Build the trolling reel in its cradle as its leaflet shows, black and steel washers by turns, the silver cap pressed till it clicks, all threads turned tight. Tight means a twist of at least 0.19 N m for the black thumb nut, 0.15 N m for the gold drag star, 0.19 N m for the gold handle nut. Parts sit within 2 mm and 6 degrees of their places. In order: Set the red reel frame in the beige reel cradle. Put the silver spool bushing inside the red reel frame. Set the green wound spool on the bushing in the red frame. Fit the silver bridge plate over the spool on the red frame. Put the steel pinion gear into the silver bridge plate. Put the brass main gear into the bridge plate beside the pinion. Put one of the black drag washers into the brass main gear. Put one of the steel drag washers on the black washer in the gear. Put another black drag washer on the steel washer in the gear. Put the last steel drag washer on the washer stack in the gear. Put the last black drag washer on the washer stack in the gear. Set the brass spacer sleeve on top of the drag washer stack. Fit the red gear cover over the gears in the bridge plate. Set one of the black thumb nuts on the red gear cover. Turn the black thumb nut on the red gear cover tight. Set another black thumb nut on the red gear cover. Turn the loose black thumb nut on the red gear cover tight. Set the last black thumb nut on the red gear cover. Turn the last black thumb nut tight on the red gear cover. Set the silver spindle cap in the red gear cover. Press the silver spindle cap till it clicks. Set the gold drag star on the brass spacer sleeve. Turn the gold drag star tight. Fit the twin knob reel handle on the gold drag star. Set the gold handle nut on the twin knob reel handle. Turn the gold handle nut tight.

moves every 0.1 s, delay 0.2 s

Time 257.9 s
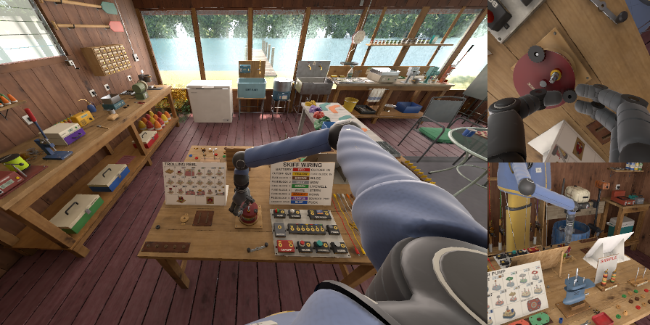C539 R498706393500600500440500420020t500478658i515520660m485521661e596577386

R499498499501451500500t500505500i500496500m500495499
R499498499501452500500i500495500m500494499
R499498498500459500500i500495500e496492502
R499498498500491500500t500502499i500499499m500499499
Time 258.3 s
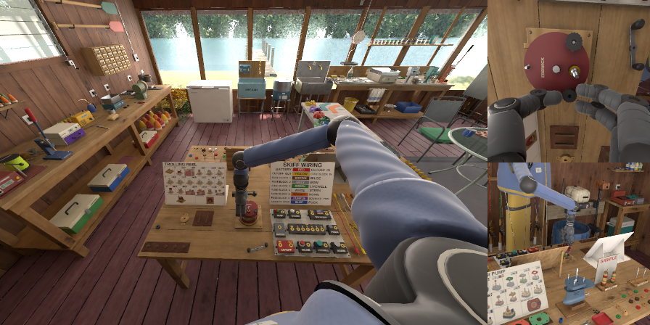C539 R497706393500600500506500400019t500479658i515520660m485521661e594573387

R500499498500526500500
R501499498500544500500t500504498i500498499m500497499e505511497
R501499498500548500500i500497499m500497499
R501499499500549500500t500505498
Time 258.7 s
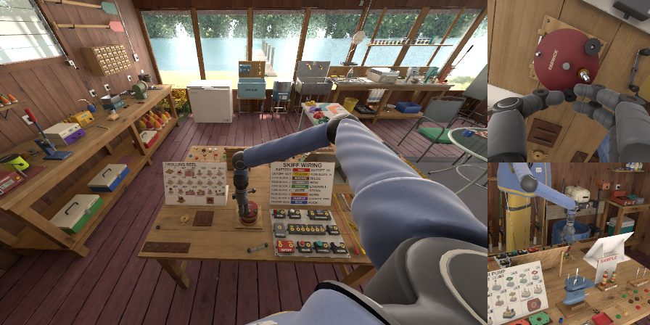C539 R497706393500600500522500402013t500481658i515517660m485517659e594573387

R501499498500549500500i500496498m500496498e504510497
R500499498500548499500t500506497i500495498
R500499498500548500500t500505498i500496499
R500499498500548500500t500502499i500499499m500499499
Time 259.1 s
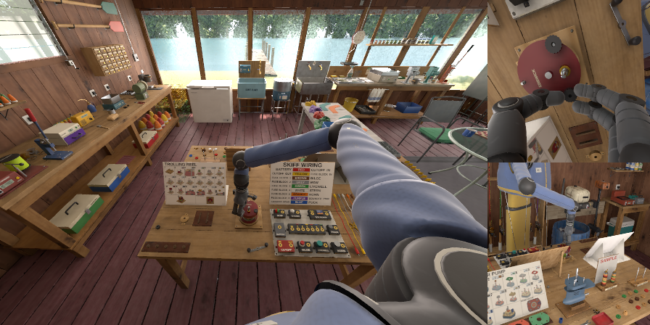C539 R498706393500600500454500411013t500482658i515517660m485517660e596576386

R500499498500542500500t500499500i500501500m500501500e503509497
R499500499500510500500t500497500i500502500m500502500
R499499499500474500500t500496500i500504500m500504500
R498499499500455500500i500503500m500503500
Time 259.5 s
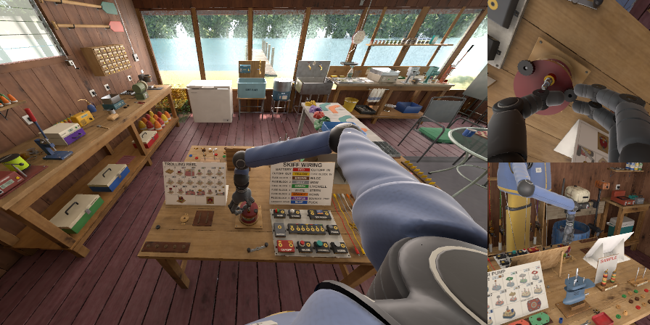C539 R498706393500600500409500459013t500482658i515518660m485517660e597580385

R498498499500452500500e496491503
R499498500501452500500
R499498500501451500500e496489503
R499499498500451500500
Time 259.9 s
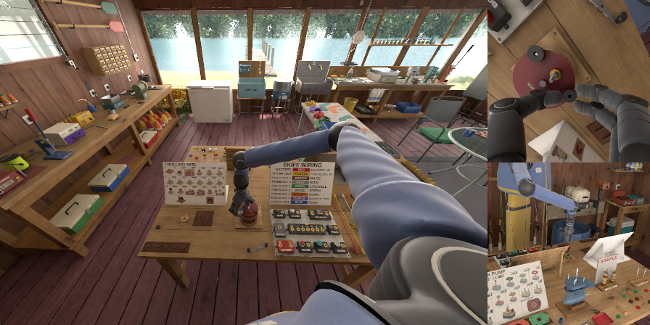C539 R498706393500600499440500420020t500478658i515521660m485520660e596578386

R498498499500452500500t500505500i500496500m500496500e495490503
R499498499500452500500i500495500m500495500
R499498499500458500500i500495500
R500498498500491500500t500501499i500499499m500499499e499496501
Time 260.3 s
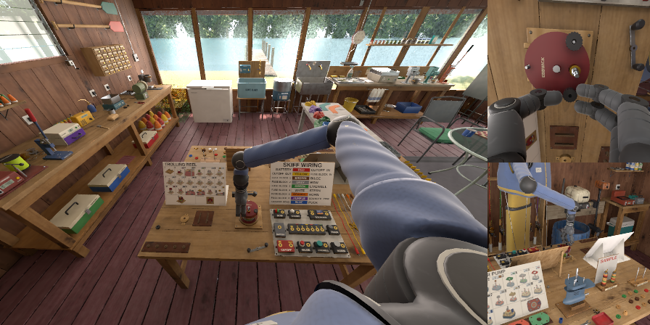C539 R497706393500600500506500400019t500479658i515520660m485520660e594574387

R501499498500526500500t500506496i500495496m500495497
R501499499500545500500t500511494i500491495m500491495
R500499499500549500500t500512493i500490495m500490495
R500499499500549500500t500513493m500489495e504510497
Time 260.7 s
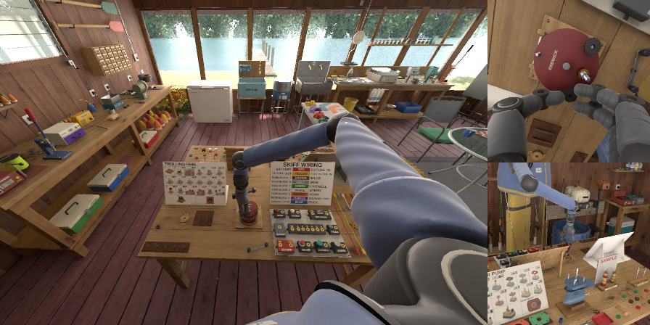C539 R498705393500600500523500403013t500482658i515517660m485517660e593571388

R500499498500548500500t500512493
R500499498500548500500t500511494m500490495
R500499498500548500500t500508495i500493496m500492496
R499499498500548500500t500503499i500498499m500497499e503510497
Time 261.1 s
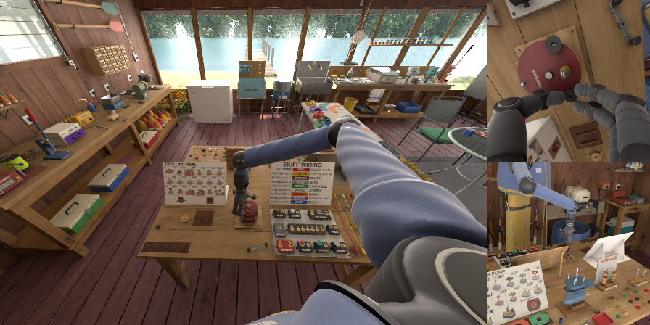C539 R498706393500600500454500411013t500483658i515518660m485517660e595576386

R499499498500542499500t500499500i500501500m500501500
R499499499500510499500t500498500i500503500m500502500
R499499499500474500500t500496500i500504500m500504500
R498499499500455500500i500503500m500503500
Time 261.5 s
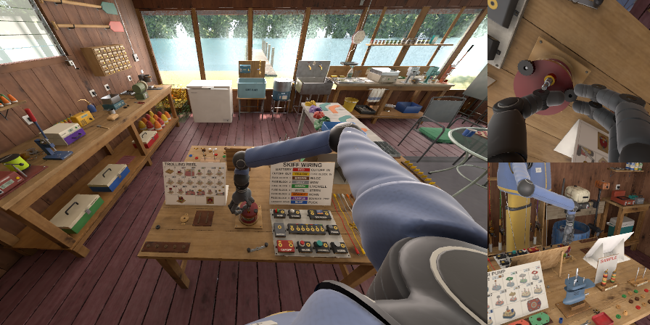C539 R498706393500600500409500459013t500482658i515518660m485517660e597580385

R499499499500451500500t500497500i500501500e497490503
R499498499500452500500
R499497500500452500500
R498498499500452500500e495490503
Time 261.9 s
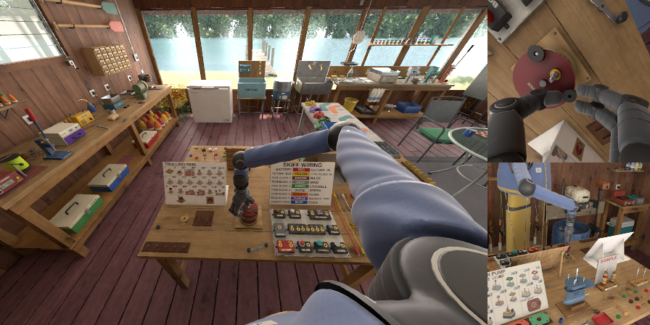C539 R498706393501600500440500420020t500478658i515521660m485521660e595578386

R499499499500452500500t500505500i500496500m500496500
R499499498500452500500t500506500i500495500m500495500
R499499498500455500500i500495500m500495500e498491502
R499498499500471501500t500502499i500499499m500498499
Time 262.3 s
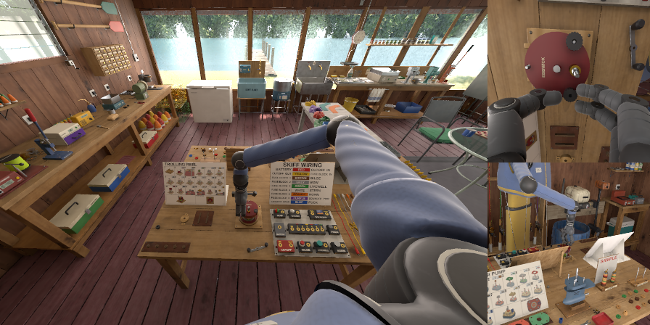C539 R497706393501600500506500400019t500479658i515520660m485520660e593573387

R500498498500489500500i500499498
Rt500503498i500497498m500496498
Rt500504498
R499499499500503500500m500496498
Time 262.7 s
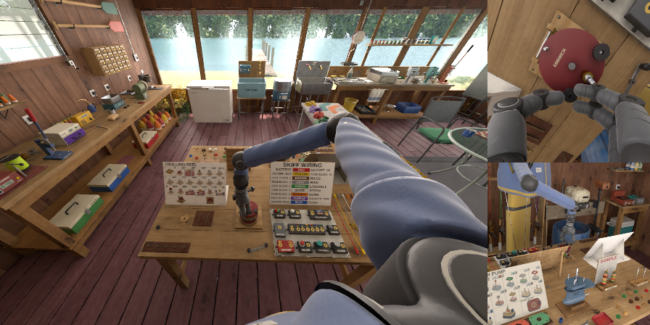C539 R497706393500600500547500412013t500482658i515517659m485518660e593571388

R500499499500519500500t500505498i500497499
R500499499500537500500i500496499m500495498e505507498
R501499498501547500500t500506497m500494497
R500499498501549500500
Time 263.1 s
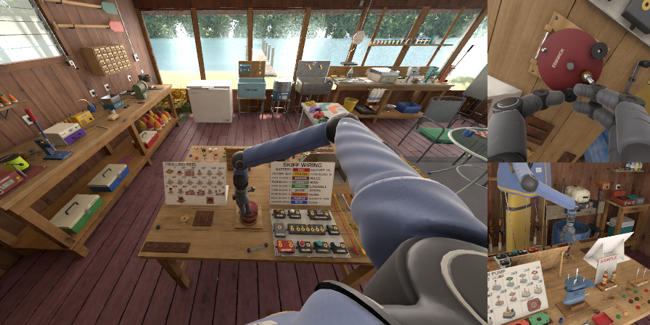C539 R497706393500600500537499407013t500482658i515517659m485517660e593572388

R500499498500548500500t500507497i500495498m500493497
R500499498500548500500t500508496i500494498e506512496
R500499498500548500500m500493496
R500499498500549500500t500506497i500495498m500494497e503509497
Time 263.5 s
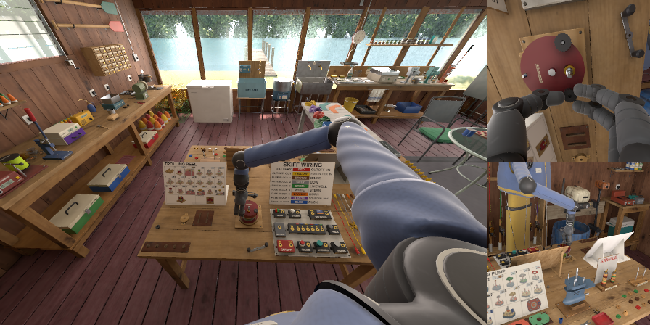C539 R498705393500600500470500405013t500482659i515517660m485517661e595575387

R500499498500548500500t500502499i500498499m500498499
R499499499500542500500t500499500i500501500m500501500
R499499499500510500500t500498500i500502500m500502500
R499499499500474500500t500496500i500504500m500504500e497494502
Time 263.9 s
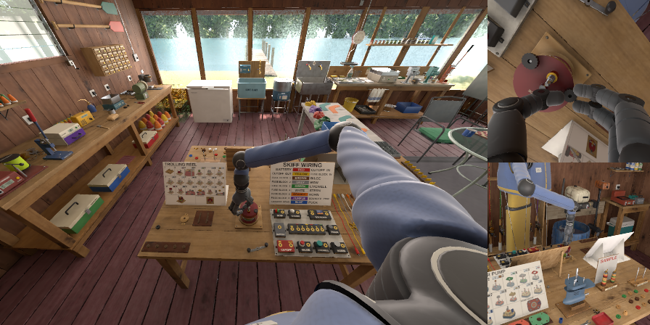C539 R498706393500600500416500446012t500482659i515516660m485517661e597580385

R499499499500455500500
R498499499500451500500
R499498499500451500500t500499500
R499498499500452500500i500501500e496490503
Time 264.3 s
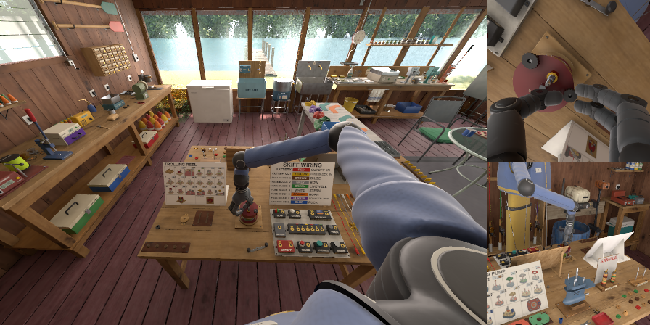C539 R498706393500600500427500432019t500479659i515520660m485520661e596579386

R499499499500452500500m500500499
R499498499500452500500t500505500i500496500m500495499
R499498499500452500500i500495500m500494500e495489503
R499498499500459500500t500505500i500495500m500495500
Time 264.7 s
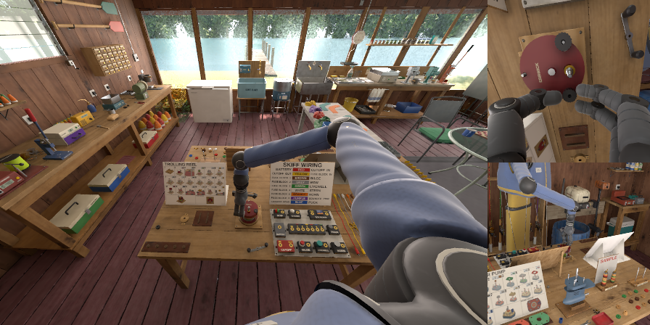C539 R497706393500600500488500401021t500478659i515521660m485521661e594575387

R499498499501491500500t500500499i500500499m500500499
R500499498501526500500t500501498i500499498m500499498
R501499498500544500500t500504498i500497499m500496498e508512496
R501499498500548500500i500496499
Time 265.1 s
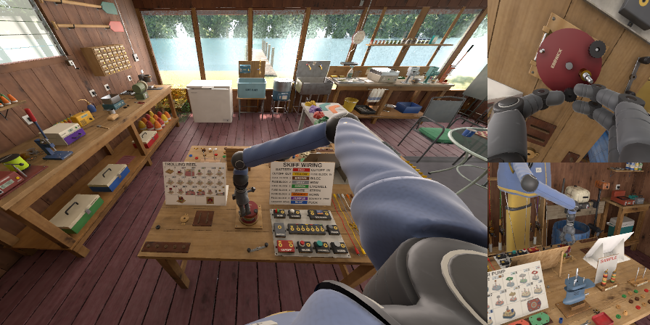C539 R497706393501600500535500407013t500482659i515517660m485517661e593571388

R500499499500549500500t500505498e505510497
R500499498500549500500m500495497
R500499498500549500500t500506497i500495498
R500499498500548500500t500505498i500496498m500496498e506512496
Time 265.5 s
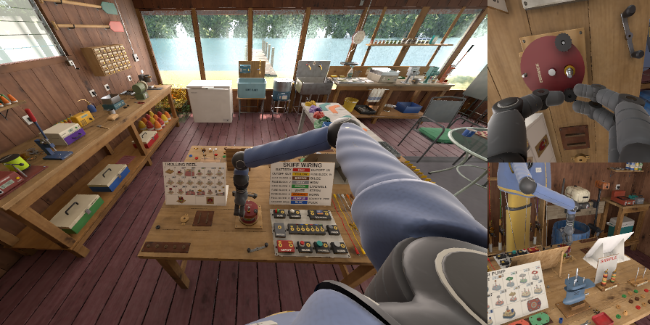C539 R498706393500600500471500404013t500482658i515517660m485517660e595576387

R500499498500548500500t500502499i500499499m500499499
R500499499500542500500t500499500i500501500m500501500
R499499499500509500500t500497500i500502500m500502500e500500500
R499499499500474500500t500496500i500504500m500504500
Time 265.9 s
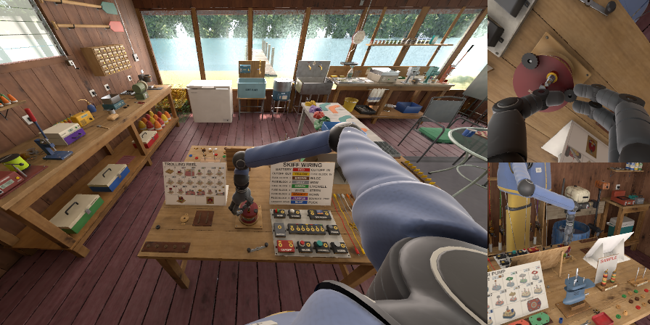C539 R498706393500600500416500446013t500482658i515517660m485517660e597580385

R499499499500455500500i500503500m500503500
R499499499500452500500
R498498500501452500500e496490503
R499498499501452500500
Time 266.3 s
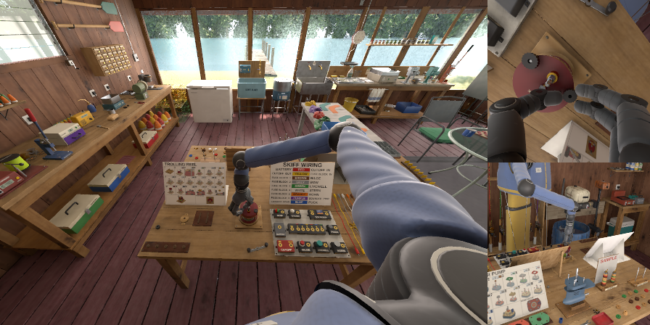C539 R498706393500600499427500432019t500478658i515520660m485521660e596579386

R499499498500451500500
R499498499500452500500t500505500i500496500m500496500e495490503
R499498499500452500500i500495500m500495500
R499498498500458500500m500495500
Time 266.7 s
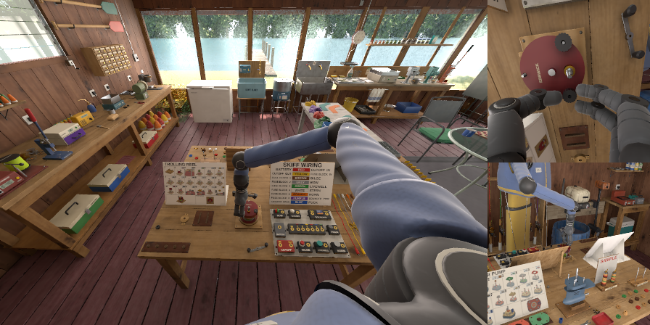C539 R498706393500600500488500401020t500478658i515520660m485521660e595575387

R499499498500491500500t500502499i500499499m500498499
R500499498500526500500e504506498
R501499498500545500500t500504498i500497498m500498498
R501499498500548500500i500497499
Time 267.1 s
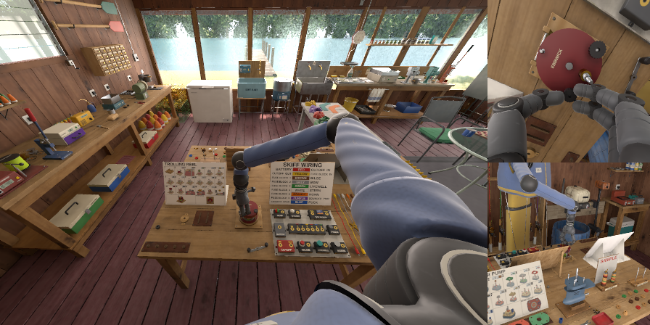C539 R497706393500600500536500407013t500482659i515517660m485517661e593572388

R501499498500549500500t500505498m500497499e504510497
R500499498500549500500i500496499
R500499498500549499500t500506497m500496498
R500499498500548500500t500505498m500497499
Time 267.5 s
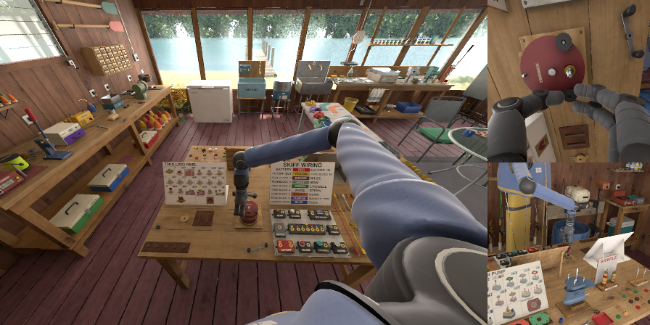C539 R498706393500600500471500404013t500482658i515517659m485517660e595576386

R500500498500548500500t500502499i500499499m500499499e505512496
R500500498500542500500t500499500i500501500m500501500
R499499498500509500500t500497500i500502500m500502500
R499499499500474500500t500496500i500504500m500504500e498494502
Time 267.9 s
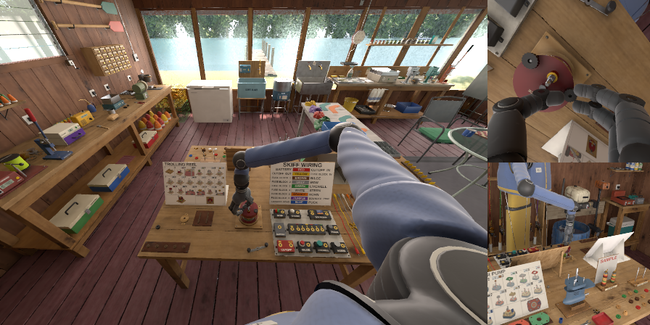C539 R498706393500600500416500446013t500482659i515517660m485517660e597580385

R499499500501455500500i500503500m500503500
R498498500501452500500
R499498499500452500500t500499500
R499498499500452500500e495490503
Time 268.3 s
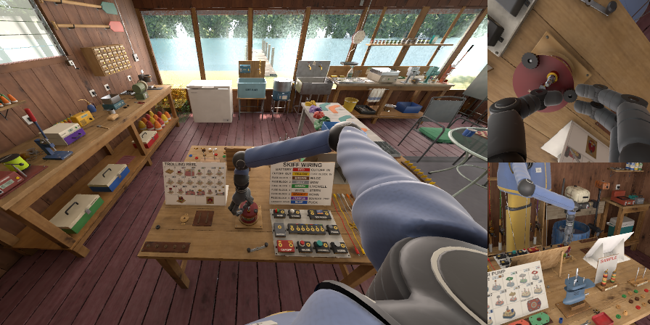C539 R498706393500600500427500432019t500478658i515520660m485520660e596579386

R499499499500452500500
R498498499500452500500t500505500i500496500m500496500
R499499498500452500500i500495500m500495500e495489503
R499498498500455500500t500505500m500495500
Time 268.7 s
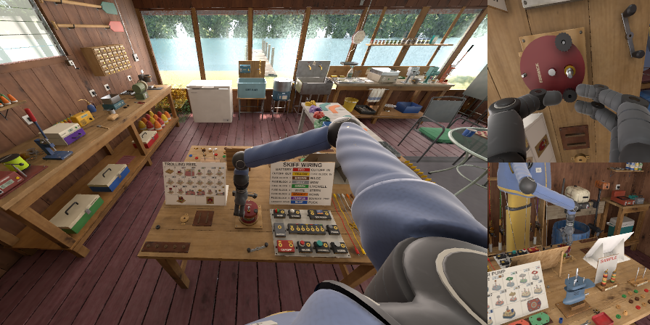C539 R497706393500600500488500401021t500478658i515521660m485521660e594575387

R499498499500471500500t500501499i500500499m500499499
R499499498500489500500t500501498i500500499m500499498
Rt500503498i500498499m500497498
Rt500504499
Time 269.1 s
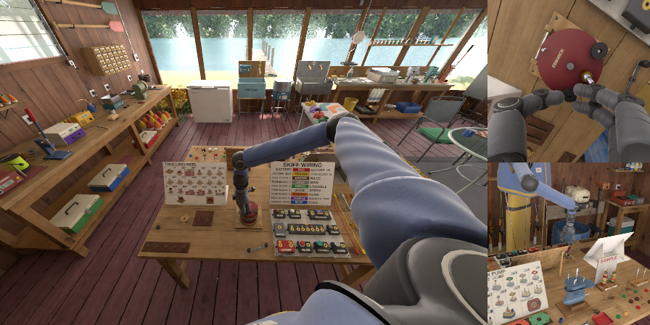C539 R497706393500600500545499411013t500481659i515517660m485517661e592571388

R500498498500503500500i500497499
R500499499500519500500t500505498m500496499
R500499499500537500500i500496498
R501499499501547500500t500506497m500495498e506513496
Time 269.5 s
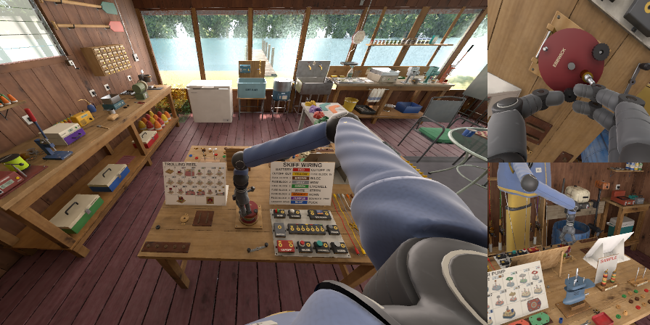C539 R497706393500600500545500411013t500482658i515517659m485517660e592571388

R501499498500549499500i500495498
R500499498500548500500e504510497
R500499498500548500500t500507496i500494497m500494497
R500499498500548500500
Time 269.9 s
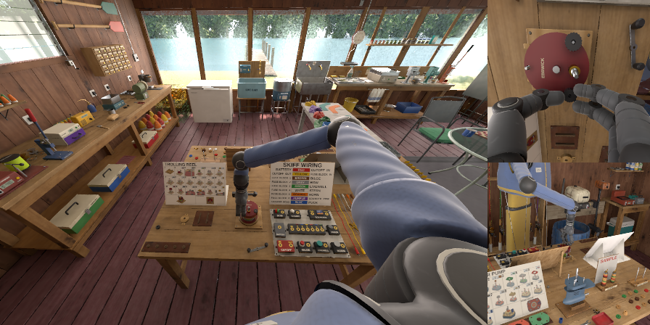C539 R497706393500600500487500401013t500482658i515517660m485517660e594575387

R500499498500548500500t500506497i500495498m500495498e504510497
R500499498500548500500t500502499i500498499m500498499
R500499498500542499500t500499500i500501500m500501500
R500499499500510499500t500497500i500502500m500502500
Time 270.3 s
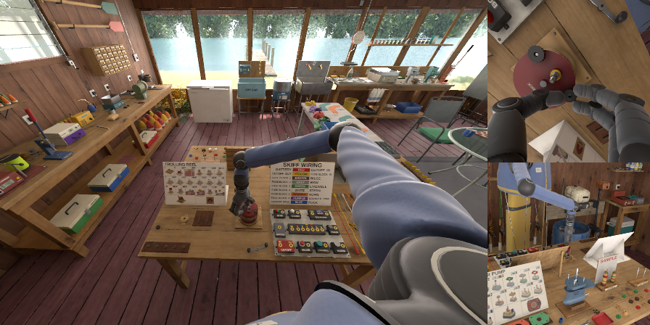C539 R498706393500600500427500432013t500482658i515517660m485517660e597579386

R499499500500474500500t500496500i500504500m500504500
R499499500500455500500m500503500e498489503
R499499499500452500500
R498498499500452500500
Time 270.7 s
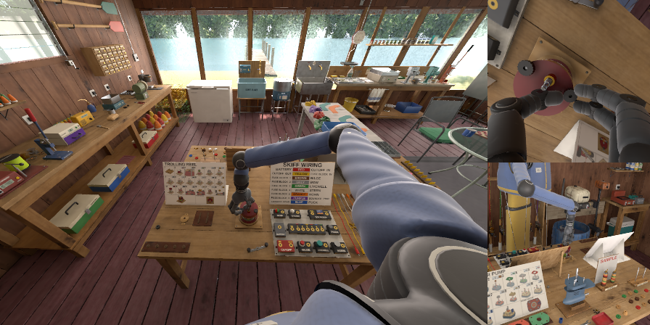C539 R498706393500600500416500445017t500479658i515518660m485519660e597580385

R499498498500452500500
R499498499500452500500i500501500e496489503
R499498499500452500500t500505500i500496500m500496500
R499498499500451500500t500506500m500495500
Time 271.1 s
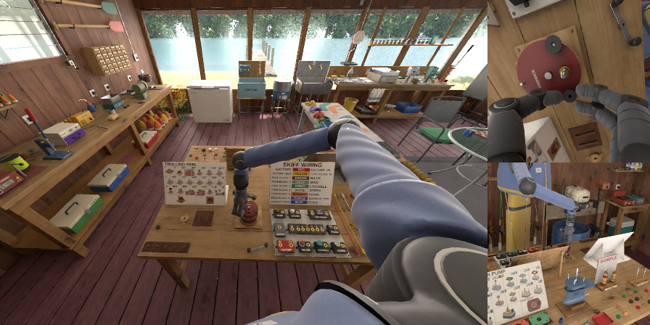C539 R498706393501600500471500404020t500478658i515520660m485521660e595576387

R499499498500458500500i500495500m500495500
R499498498500491501500t500500499i500500499m500499499e500498500
R500499498500526500500t500501498i500500499m500498498
R501499499500545500500t500504498i500498499m500496498
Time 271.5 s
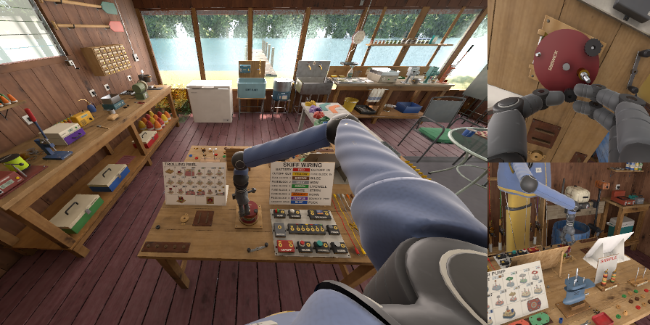C539 R497706393501600500537500407013t500482659i515517660m485518661e593572388

R501499499500548500500i500497499
R500499499500549500500e504510497
R500500498500549500500t500505498i500496499m500495498
R500500498501548500500i500495498
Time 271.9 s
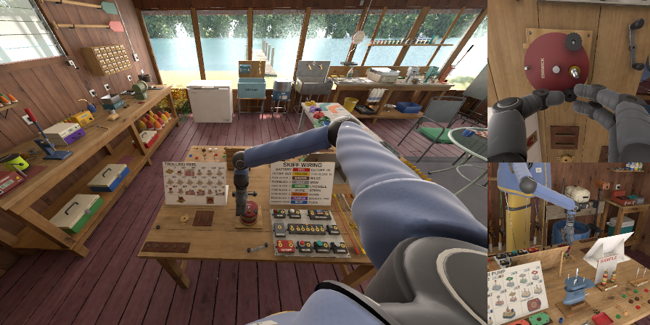C539 R498706393500600500488500401013t500482658i515517659m485517660e595575387

R500500498500548499500t500504498i500496499m500496498
R500500498500548499500t500501499i500499499m500499499e503511497
R500500498500542500500t500499500i500501500m500501500
R500499499500510500500t500498500i500503500m500502500
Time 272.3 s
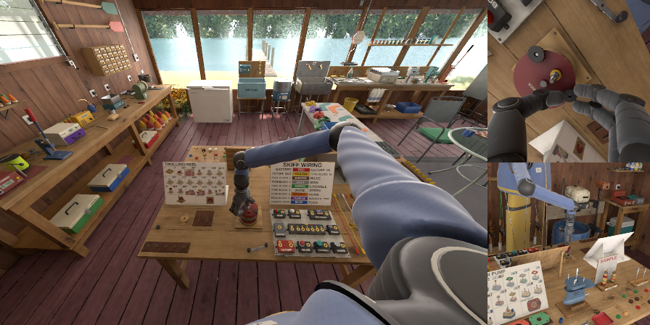C539 R498706393500600500427500432013t500482658i515517660m485517660e597580386

R499499500500474500500t500496500i500504500m500503500e497495502
R498499500500455500500t500497500i500503500
R498498499500451500500t500498500m500502500
R499498498500452500500i500501501e496490503
